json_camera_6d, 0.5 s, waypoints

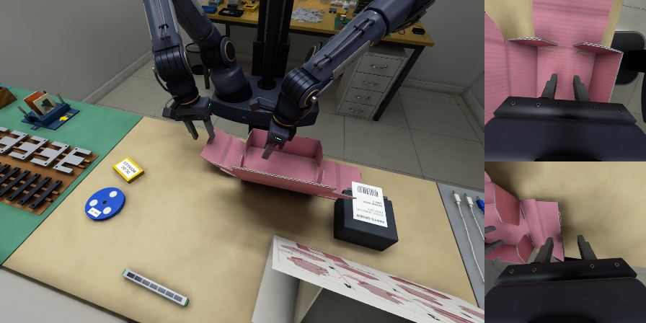R -122 -83 679, 20 67 71, -95 -3 30, 48. L 76 -33 666, -26 61 74, 22 -71 67, 32. Base. Camera 554, 2 -64 -76
{"right": {"position": [-0.122, -0.083, 0.679], "rotation": [-0.226, 0.741, -0.633, -0.953, -0.033, 0.301], "gripper": 0.048}, "left": {"position": [0.076, -0.033, 0.666], "rotation": [-0.940, -0.338, -0.054, 0.218, -0.713, 0.666], "gripper": 0.032}, "base": [0.000, 0.000, 0.000]}

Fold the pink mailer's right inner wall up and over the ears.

{"right": {"position": [-0.124, -0.085, 0.679], "rotation": [-0.234, 0.740, -0.630, -0.826, 0.190, 0.530], "gripper": 0.038}, "left": {"position": [0.075, -0.053, 0.641], "rotation": [-0.940, -0.337, -0.055, 0.217, -0.713, 0.666], "gripper": 0.072}, "base": [0.000, 0.000, 0.001]}
